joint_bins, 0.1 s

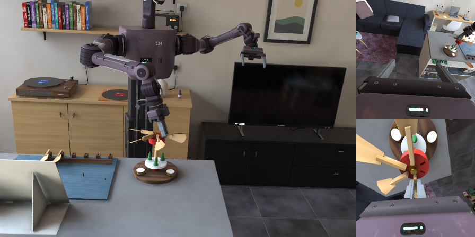R joints 92 28 -97 77 -63 3 91, 617 -74 208, 23 27 -93, -76 65 0, 7. L joints 104 139 -72 109 -75 41 -122, 274 552 421, 79 -30 -53, -32 -95 5, 110. Torso joints 895. Base. Camera 2029 -567 855, -87 34 -36, 34 94 5

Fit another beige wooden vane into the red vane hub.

127 128 130 130 127 121 142 0 128 128 128 128 128 128 128 255 128 128 128 128
